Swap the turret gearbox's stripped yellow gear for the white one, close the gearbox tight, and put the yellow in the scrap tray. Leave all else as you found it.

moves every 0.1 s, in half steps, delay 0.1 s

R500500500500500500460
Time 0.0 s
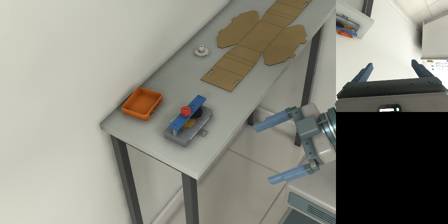C545 R532683403412547498512519402110e639616460

R496500504492506499460
R489502509482516496460
R480504518466528494472
R473504525455540491500
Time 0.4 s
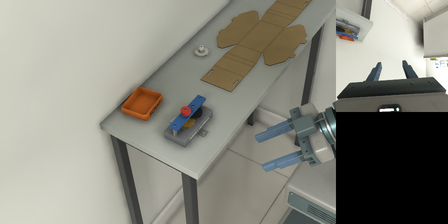C545 R530684405413548502502506400042e637615459

R466502533441552490500
R462502536433564489500
R461504542427570490500
R463504544427574490500
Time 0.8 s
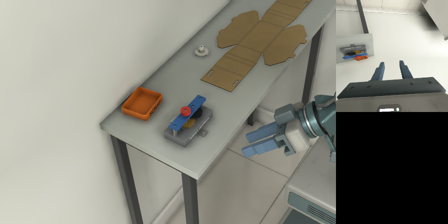C545 R523685412419558513460464416042e632614455

R465502547428576492500
R465500545428576492500
R467500545430578495500
R471500545432580495500
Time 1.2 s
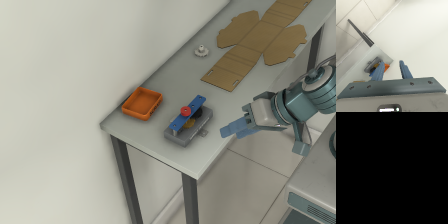C545 R516685422432570521427437475042e626613453

R473500543436582495500
R475498546438584495500
R475498546440584496500
R475500544440586498500
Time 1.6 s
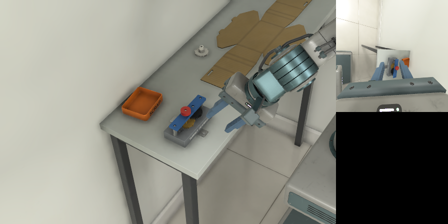C545 R510685431448582522432444548042e619612452

R479500544442588498500
R481500544444588498500
R481500542448588500500
R482502540450590501500
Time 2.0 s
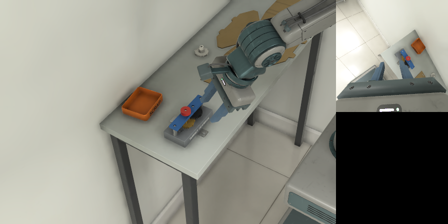C545 R506685440460590516479474594042e613611452

R484502541450592501500
R483504542452594501500
R484506541456596501500
R484508541457596504500
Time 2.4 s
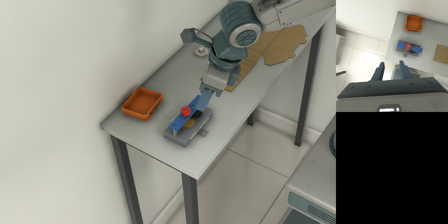C545 R503686449467594508544507590042e608611453

R486510541459598504500
R486512539462598502500
R484516537464598496500
R484518539467598490500
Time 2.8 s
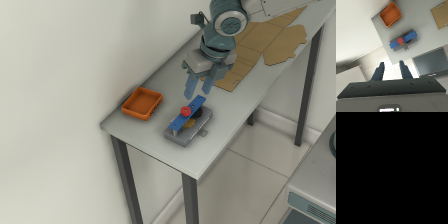C545 R500688457470595504589526536042e603611455

R486520541472600483500
R486522539476600475500
R484526537483598472500
R484528535487596472500
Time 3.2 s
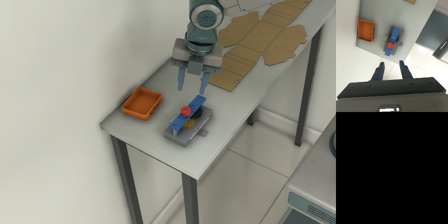C545 R497693465487599502593512465042e590613460

R484526533490588479500
R487522529496578485500
R492518523499560492500
R494514515500542496500
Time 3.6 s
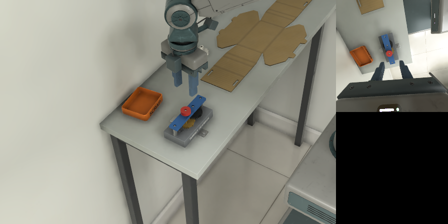C545 R494698471500600500561500421042e580616463

R495508510500526500500
R497504506500516500500
R500502504500508500500
hold
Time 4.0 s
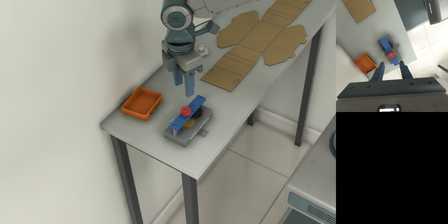C545 R494699472500600500550500413042e578617463

hold
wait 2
R500516500
R500534502
R500556504
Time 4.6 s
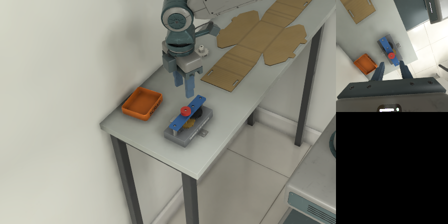C545 R494702472500600500550500413042e577617464

R500568504
R500572502
R500564500
R500546500
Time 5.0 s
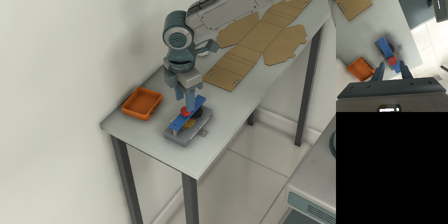C545 R494716473501600500550500413042e573619465

R500528500
R500514500
R500508500
hold
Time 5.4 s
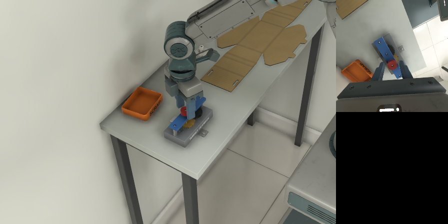C545 R494720473500600500550500413042e571620465

hold
R500498500500502502460
R500498500500502502460
R500500502500500500473
